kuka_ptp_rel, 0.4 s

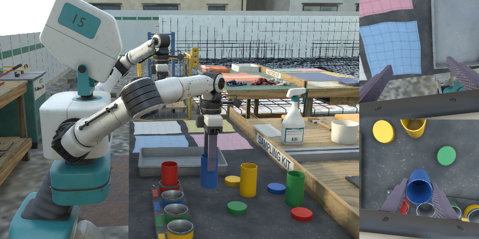R joints 131 37 -117 94 -58 89 -132, 462 -200 127, 0 0 -100, 0 -100 0, 52. L joints 142 58 -102 105 -55 113 -129, 348 293 228, 0 0 -100, 0 -100 0, 128. Torso joints 215. Base. Camera 232 -1326 558, 12 96 -24, 99 -12 0

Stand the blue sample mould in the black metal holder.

R: PTP_REL {A1 4.89, A2 6.80, A3 -0.53, A4 7.63, A5 0.50, A6 2.29, A7 1.30}
R: GRIP(49.4)
L: PTP_REL {A1 -0.04, A2 0.10, A3 -0.02, A4 0.10, A5 -0.05, A6 -0.06, A7 -0.01}
